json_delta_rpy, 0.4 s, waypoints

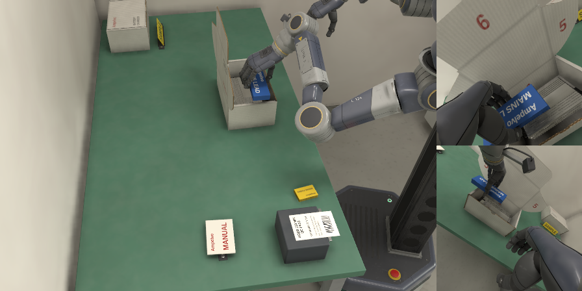R 358 -245 209, -1 0 -100, 94 34 -1, 50, tips 15 14 124, 21 79 126, 4 79 125, -12 80 121, -27 82 109. L 537 -15 158, 4 -6 -100, -95 -31 -2, 50, tips 15 -15 124, 21 -81 125, 4 -80 125, -13 -79 122, -28 -90 109. Base. Camera 408 1098 1019, 16 -67 -72, -98 -22 -1

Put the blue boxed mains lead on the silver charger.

{"right": {"position": {"x": -0.1, "y": -0.6, "z": -0.1}, "rotation": {"roll": 0.1, "pitch": 0.0, "yaw": 0.0}, "thumb": {"thumb_x": 0.1, "thumb_y": 0.1, "thumb_z": 0.0}, "index": {"index_x": 0.0, "index_y": -0.1, "index_z": 0.0}, "middle": {"middle_x": 0.0, "middle_y": 0.2, "middle_z": 0.0}, "ring": {"ring_x": 0.0, "ring_y": 0.2, "ring_z": 0.0}, "little": {"little_x": -0.1, "little_y": 0.4, "little_z": 0.3}}, "left": {"position": {"x": 33.3, "y": -68.2, "z": -5.1}, "rotation": {"roll": 3.2, "pitch": 2.5, "yaw": 3.2}, "grip": 0.37, "thumb": {"thumb_x": -1.2, "thumb_y": -11.0, "thumb_z": -1.9}, "index": {"index_x": 0.0, "index_y": 3.5, "index_z": -0.2}, "middle": {"middle_x": 0.2, "middle_y": 4.9, "middle_z": -0.2}, "ring": {"ring_x": 0.7, "ring_y": 2.4, "ring_z": -0.7}, "little": {"little_x": 0.0, "little_y": 0.7, "little_z": 0.0}}, "base": {"forward": -0.2, "left": 0.0, "turn_left": 0.0}}
